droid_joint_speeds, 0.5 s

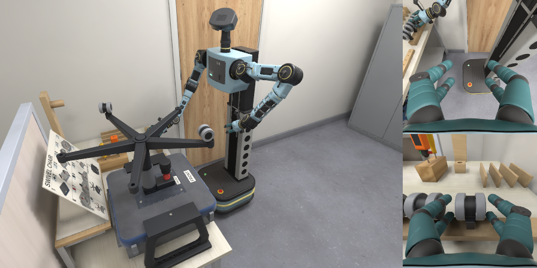R joints 6 29 -46 61 86 35 51, 525 -284 715, 95 -5 -29, -5 -100 1, 62, tips 19 -39 131, 19 39 131, -19 39 131, -19 -39 131. L joints 34 110 -100 133 145 -37 -44, 147 230 904, -5 -80 -60, -100 7 0, 59, tips 19 38 131, 19 -37 131, -19 -37 131, -19 37 131. Torso joints 757. Base. Camera 926 1223 1635, -42 -74 -52, -87 50 -2

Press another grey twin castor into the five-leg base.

[0.00, 0.00, 0.00, 0.00, 0.00, 0.00, 0.00, 0.74, 0.000, 0.027, 0.000, 0.000, -0.027, 0.000, 0.000, -0.027, 0.000, 0.000, 0.027, -0.001, 0.00, 0.00, 0.00, 0.00, 0.00, 0.00, 0.00, 0.46, 0.000, 0.000, 0.000, 0.000, 0.000, 0.000, 0.000, 0.000, 0.000, 0.000, 0.000, 0.000, 0.000, 0.000, 0.000, 0.000]
